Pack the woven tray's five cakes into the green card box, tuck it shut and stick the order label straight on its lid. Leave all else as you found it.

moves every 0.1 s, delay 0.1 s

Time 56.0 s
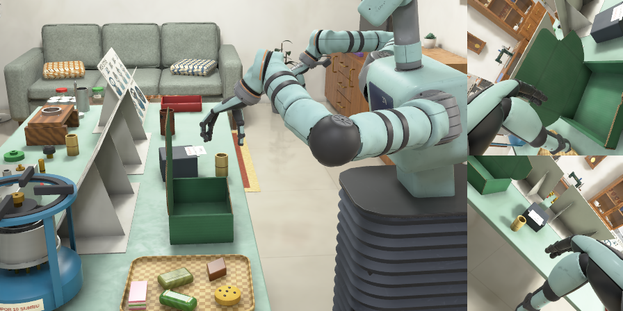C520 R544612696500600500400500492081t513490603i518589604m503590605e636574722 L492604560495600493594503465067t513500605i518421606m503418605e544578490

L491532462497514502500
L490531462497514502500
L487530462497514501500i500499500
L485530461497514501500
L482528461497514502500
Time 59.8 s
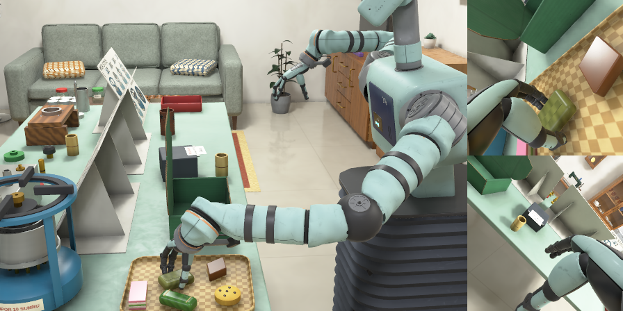C520 R544612696500600500400500492081t513490603i518589604m503590605e636574722 L466663509483598490552500415049t513491605i518429606m504430605e556614486

Lt500496500i500505500m500505500
Lt500496500i500505500m500501500
Lt499501500i500505500
Lt500497500i500502500m500501500
Lt500491499i500505499m500504499
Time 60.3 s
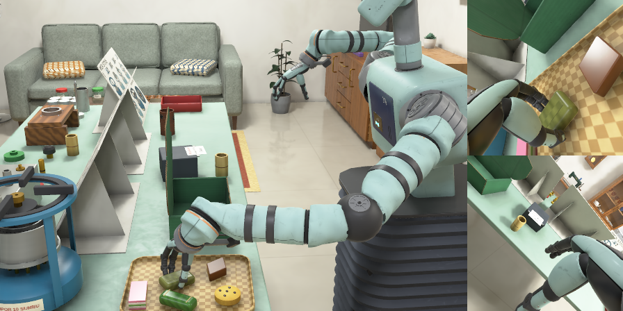C520 R544612696500600500400500492081t513490603i518589604m503590605e636574722 L466663509483598490552500415042t513488605i518434606m504433605e556614486

Lt501485498i500507499m500505499
hold
Lt501485498i500509499m500506499
Lm500507499
Li500510499
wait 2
L501483500
L502467501500501500500
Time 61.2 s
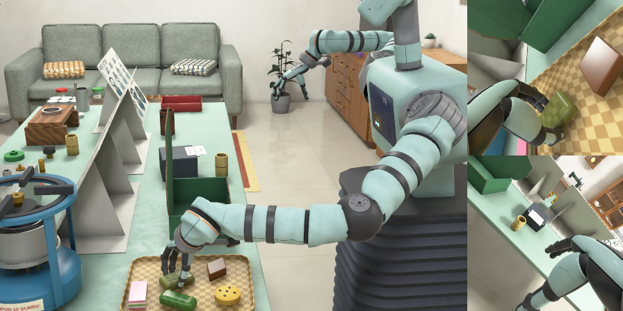C520 R544612696500600500400500492081t513490603i518589604m503590605e636574722 L466663509483598490552500415038t513486605i518436606m504436605e556614486

L507463507500502500500
L512465515500503500500
L519471526500505500500
L524478535500506500500
L525482539501507500500
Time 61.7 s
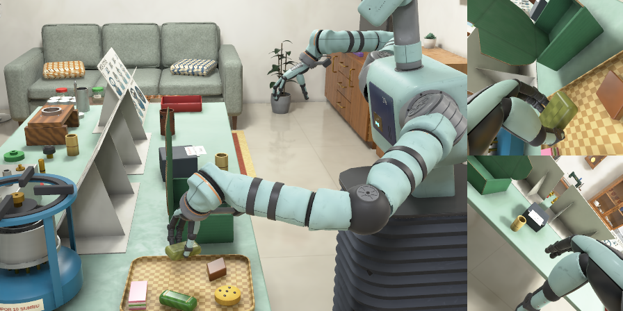C520 R544612695500600500400500492081t513490603i518589604m503590605e636574722 L471646516482598490548500412037t513486605i518436606m504436605e558607481

L524483542501508500500
L519485545501508499500
L512488548501508499500
L504492550500508499500
L498494550500508500500
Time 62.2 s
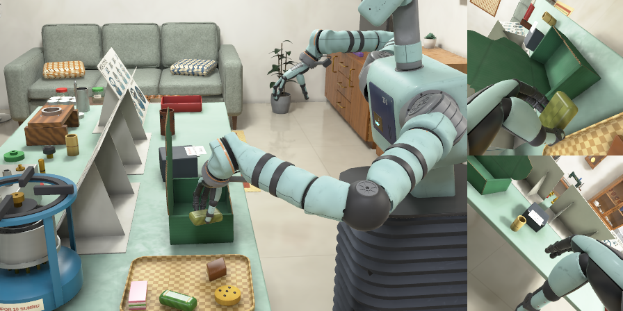C520 R544612695500600500400500492081t513490603i518589604m503590605e636574722 L481638540480598493536500407037t513486605i518436606m504436605e556606482

L493497549501508500500
L489500548501508500500
L487501547500507501500
L486501547500507501500
L486500547501507500500
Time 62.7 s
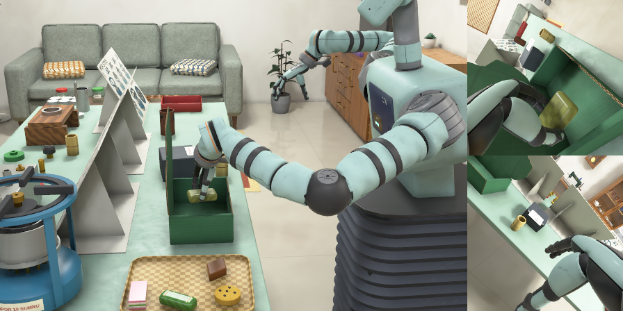C520 R544612696500600500400500492081t513490603i518589604m503590605e636574722 L476638567480598495522500402037t513486605i518436606m504436605e542607500

L486500548501506501500
L486501548500506501500
L487501543500506501500
L492500526501504501500
L498499508
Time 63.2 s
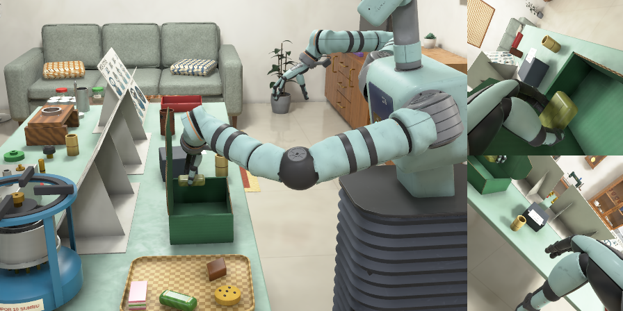C520 R544612696500600500400500492081t513490603i518589604m503590605e636574722 L468639593480598498509499400037t513486605i518436606m504436605e532604525

L501498499
hold
Lt502486497i499508498m500505499
hold
L501509500
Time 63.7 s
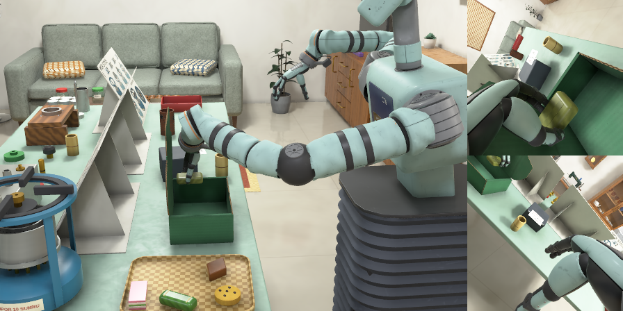C520 R544612696500600500400500492081t513490603i518589604m503590605e636574722 L467639595479598499508500400037t513486605i518436606m504436605e532604527

L500527499
L499539498
R501498499 L499540498500501501500
L499534499
L501525500t499486498
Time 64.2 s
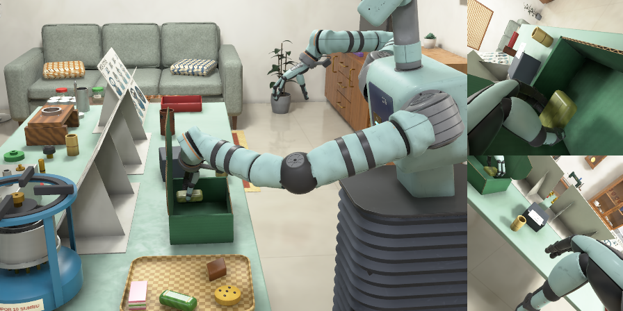C520 R544612696500600500400500492081t513490603i518589604m503590605e636574722 L466655595479598499507500400037t514486604i517436605m503436605e534611531

L502514499t500493499i500504499m500502499
L502505498t501500500i500501500m500501500
Lt501501500i500499500m500499500
Lt500501500i500498500m500498500
Lt500501500i500498500m500497500
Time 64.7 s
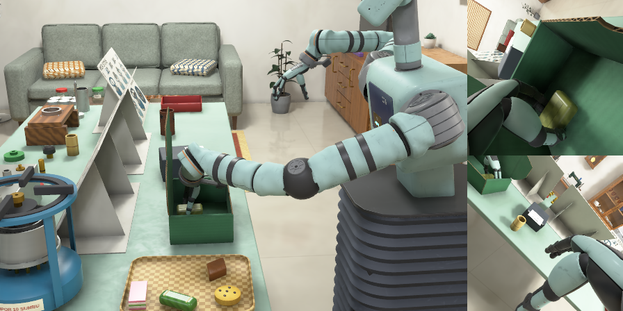C520 R544612696500600500400500492081t513490603i518589604m503590605e637574722 L466663595479598499507500400040t515488605i517435605m503435605e535615533

Lt500502500i500497500m500497500
L501498500t499506500i500494500m500495500
Li500495500
L501498499t498503500i500498500
hold
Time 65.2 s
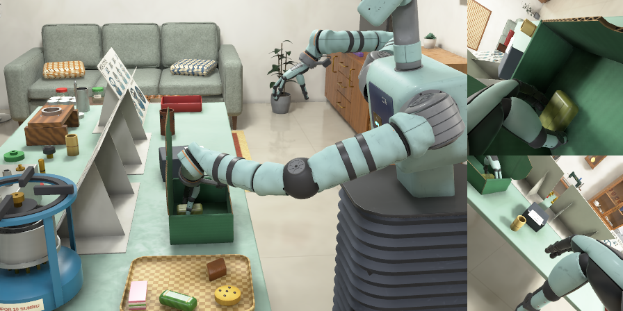C520 R544612696500600500400500492081t513490603i518589604m503590605e636574722 L466663595479598499507500400051t514493605i517429605m503430605e535614533

hold
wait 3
L502498498
hold
hold
hold
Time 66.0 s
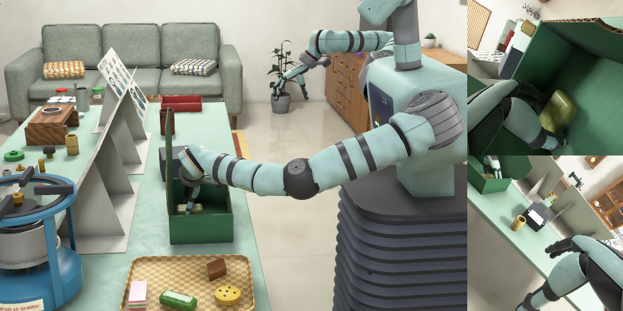C520 R544612696500600500400500492081t513490603i518589604m503590605e636574722 L466663595479598499507500400052t513493605i517429605m503429605e535615532

L501475500i500499500m500499500
L502453499t500498500i500502500m500502500
L504449494500498500500t500495500i500503500
L505455487500495499500t500498500i500502500m500502500
L509470474501490498500t500495500i500503500m500502500
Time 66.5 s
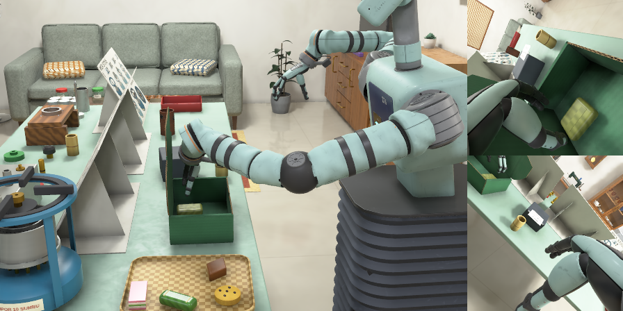C520 R544612696500600500400500492081t513490603i518589604m503590605e636574722 L467645593479598498510500400048t513491605i517431605m503430605e533609528

L512485462502485498500t500501500i500499500m500500499
L514493456503483498500t500501500i500499500m500500499
L515495454503482498500m500499500e518500453
L515496454502481497500
L515496454502481497500
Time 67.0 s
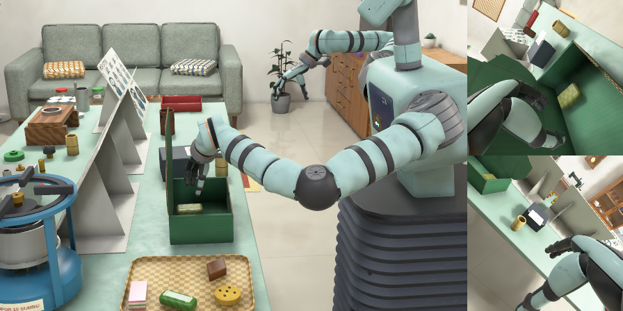C520 R544612696500600500400500492081t513490603i518589604m503590605e636574722 L474638572482598496538503408048t513491605i517430605m503430605e539607505

L515496455502482498500
L513497455502482498500
L509497455502482497500
L504498456502482497500
L499498457502482498500
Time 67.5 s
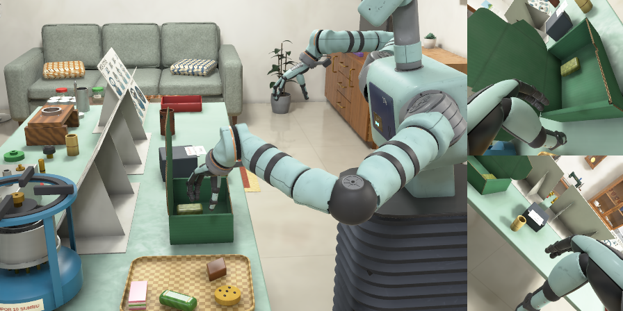C520 R544612696500600500400500492081t513490603i518589604m503590605e636574722 L480637548488599495568505427048t513491605i517430605m503430605e552605485

L494499458502482498500
L489500460502481498500
L484500461502481498500
L479501462502482498500
L475501463502482499500
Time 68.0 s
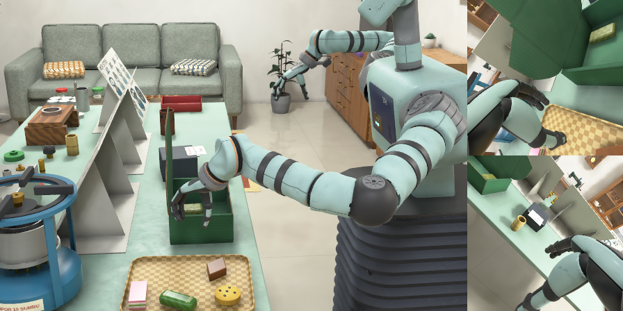C520 R544612696500600500400500492081t513490603i518589604m503590605e636574722 L474637526494600496589504455048t513491605i517430605m503430605e559602478

L472502464501482499500
L471502464501482499500
L470502464501482499500
L470502465501481499500
L470502465502481499500
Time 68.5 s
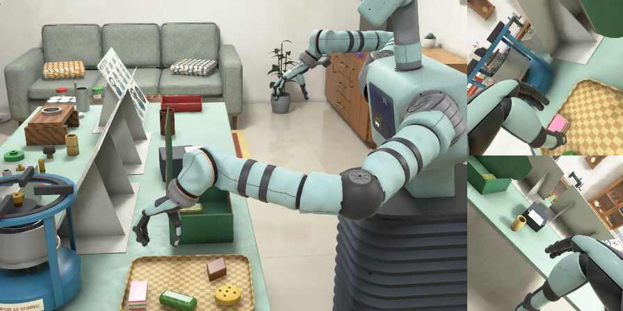C520 R544612696500600500400500492081t513490603i518589604m503590605e636574722 L458639505498600499599502488048t513491605i517430605m503430605e554601482

L472501467501483499500
L483500480500490500500
L495499494
L501498499499499501500
hold
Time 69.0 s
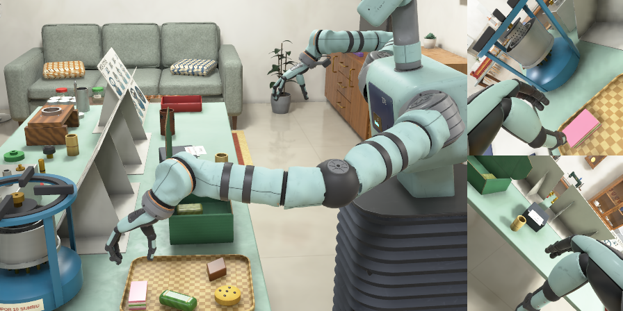C520 R544612696500600500400500492081t513490603i518589604m503590605e637574722 L449640494500600501600500508048t513491605i517430605m503430605e545599491

hold
L500499501
hold
L502508501t500499500i500501500
L503525502t500494500i500504500m500502500
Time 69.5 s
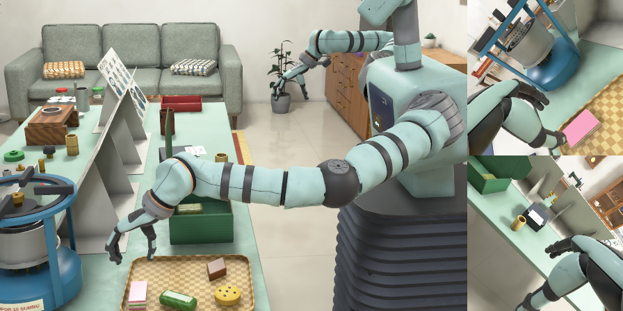C520 R544612696500600500400500492081t513490603i518589604m503590605e636574722 L449641494500600500600500508048t513491605i517430605m503430605e545599491

L503535502500499500500t500498500i500502500
L502536501t500498500m500501500
L502532501t500493499i500505500m500503500
L502523501t500499500i500501500m500501500
L502514500t500495500i500504500m500502500
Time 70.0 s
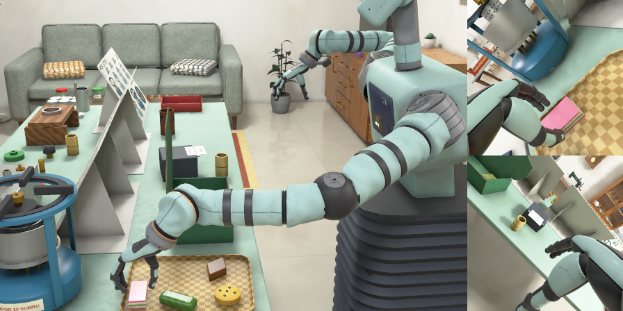C520 R544612696500600500400500492081t513490603i518589604m503590605e636574722 L449659495500600500600500509039t513485604i517434605m503432605e546607494

Lt500503500i500499500
L501500500t500502500
Lm500501500
Lt500496500i500505500m500505500
Li500505500
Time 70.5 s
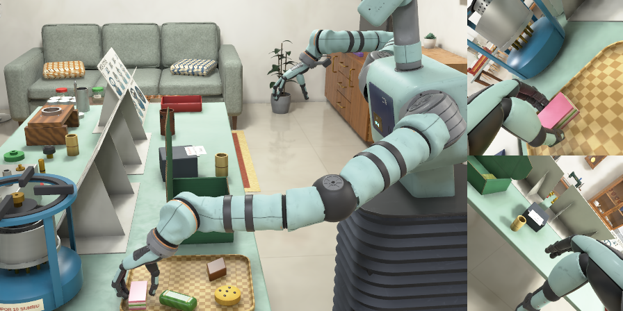C520 R544612696500600500400500492081t513490603i518589604m503590605e637574722 L449662495500600500600500509040t513486604i517434605m503434605e546609495

Lt500495500i500505500m500505500
Lt500496500i500505500m500505500
Lt500501500i501500500m500505500
Lt500496499i500503499m500501499
Lt501490498i500505499m500501499
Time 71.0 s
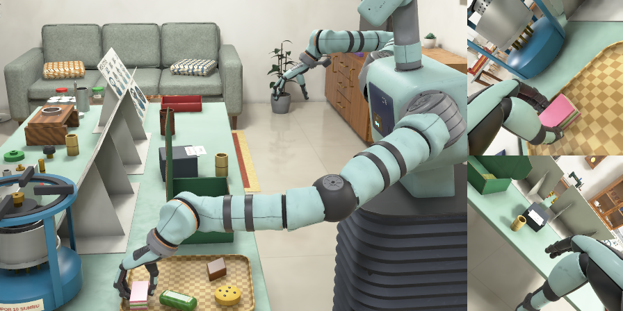C520 R544612696500600500400500492081t513490603i518589604m503590605e637574722 L449662495500600500600500509032t513484605i518439606m503440606e546609495

Lt501484497i500508498m500502499
Lt501486497
Li500509498m500505499
Lt501487497
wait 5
L501498501
hold
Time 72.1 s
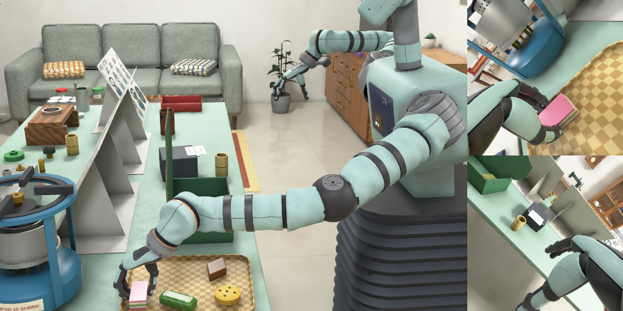C520 R544612696500600500400500492081t513490603i518589604m503590605e637574722 L449662495500600500600500509029t513481604i518440605m503439605e546609495

hold
hold
L502482499
L503466501
L509462509
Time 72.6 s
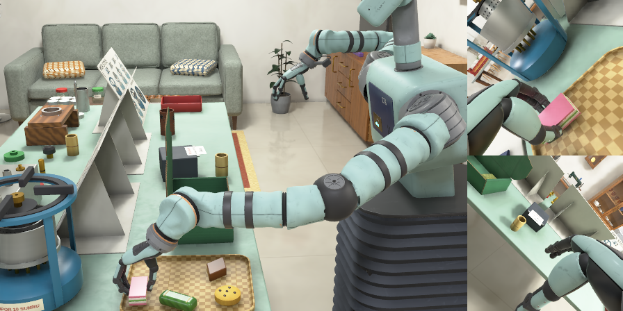C520 R544612696500600500400500492081t513490603i518589604m503590605e637574722 L449657495500600500600500509029t513481604i518440605m503439605e546608494

L517467518
L526476528
L531484536
L534488539
L534488539e509496490
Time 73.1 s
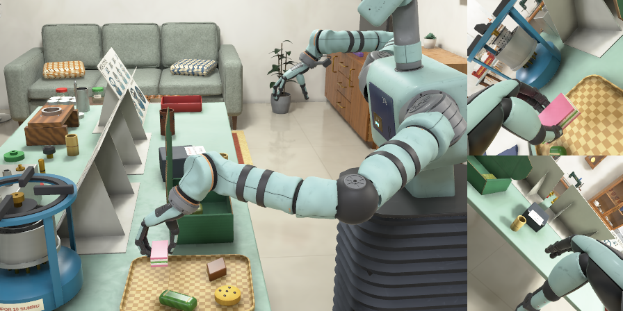C520 R544612696500600500400500492081t513490603i518589604m503590605e637574722 L461644509499600499600501509029t513481604i518440605m503439605e553604484

L534489540501501499500e505495493
L533489541
L529489544
L523490546
L514493549500501499500
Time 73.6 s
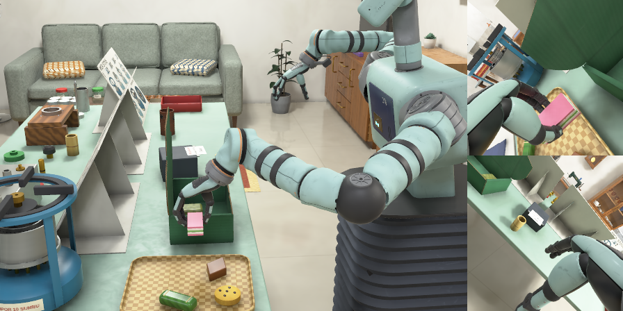C520 R544612696500600500400500492081t513490603i518589604m503590605e636574722 L477638532499600500600501509029t513481604i518440605m503439605e555602481

L506496552
L496498551
L488500550
L483501549
L483502545
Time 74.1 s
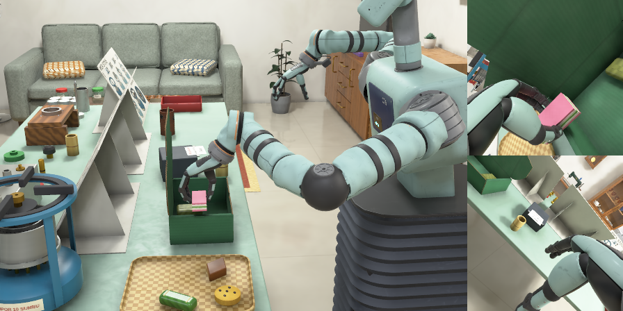C520 R544612696500600500400500492081t513490603i518589604m503590605e636574722 L476638560500600500600500508029t513481604i518440605m503439605e542604498

L491500527
L498499508
hold
hold
L501498499
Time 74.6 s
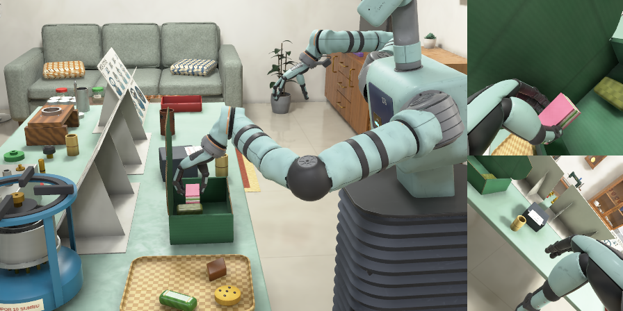C520 R544612696500600500400500492081t513490603i518589604m503590605e637574722 L472638570500600500600500508029t513481604i518440605m503439605e536604509

hold
L501509500
L502527499
L502539499
L502541499
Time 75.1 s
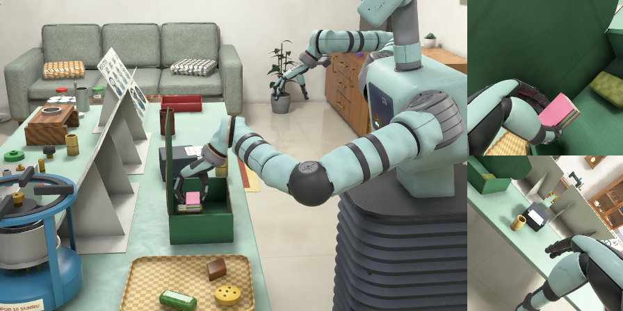C520 R544612696500600500400500492081t513490603i518589604m503590605e637574722 L472647570500600500600500508029t513481604i518440605m503439605e537608510

L502534500
L502525500
L502514500t500493499i499505499m500503499
L501505499t501500500i500501500m500501500
Lt500501500i500499500m500499500
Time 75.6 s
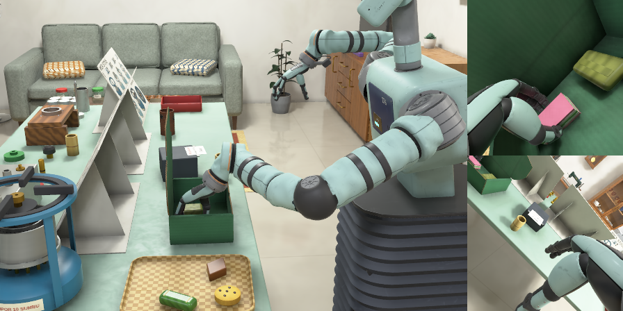C520 R544612696500600500400500492081t513490603i518589604m503590605e637574722 L472661570500600500600500508030t513482604i518440605m503439605e540616511

Lt500501500i500498500m500498500
Lt500501500i500497500m500497500
Lt500502500i500497500m500497500
Lt500503500i500497500m500496500
Lt500503500
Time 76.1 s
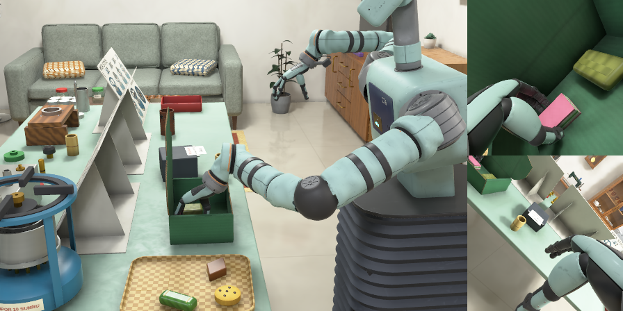C520 R544612696500600500400500492081t513490603i518589604m503590605e636574722 L472662570500600500600500508036t513485605i518436605m503436606e540616511

hold
Li500499500
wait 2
L501476499t500501500i500499500e496488498
L502453498t500503500i500497500m500498500e492477494
L505448494500502500500t500508500i500492500m500493500
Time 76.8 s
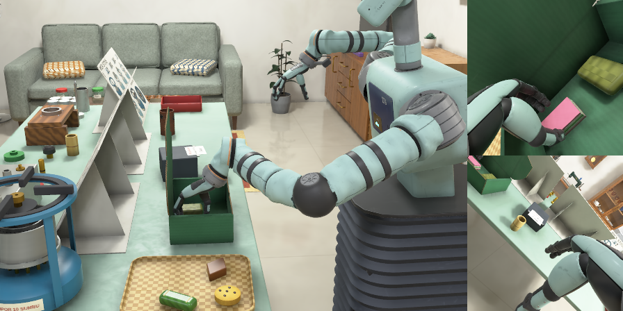C520 R544612696500600500400500492081t513490603i518589604m503590605e636574722 L472655570499600500600501508041t513487605i518434605m503433605e540614511

L509454488500505500500t500511500i500489500m500489500
L517467476500514499500
L526482464500522499500
L530489457500526499500
L530491456500527499500
